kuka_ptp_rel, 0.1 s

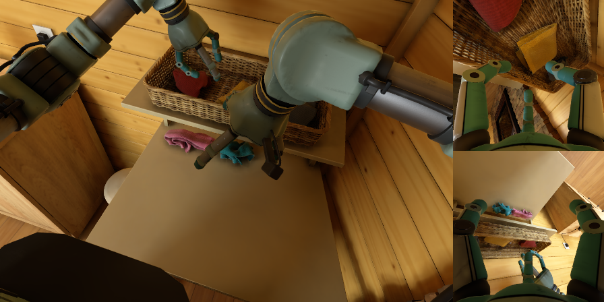R joints 115 46 -94 123 131 -85 14, 431 -122 500, 18 32 -93, 0 95 32, 140, tips 0 -78 146, 67 39 146, -67 39 147. L joints 81 7 -43 58 106 -118 -116, 671 9 467, 20 -42 -88, 93 -21 31, 65, tips 0 40 147, 35 -20 146, -35 -20 146. Torso joints 498. Base. Camera 118 -174 874, 60 13 -79, 29 -95 7

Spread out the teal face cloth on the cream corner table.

R: GRIP(140.7)
L: PTP_REL {A1 -0.89, A2 2.23, A3 -0.57, A4 4.89, A5 1.57, A6 -0.82, A7 2.78}
L: GRIP(64.3)
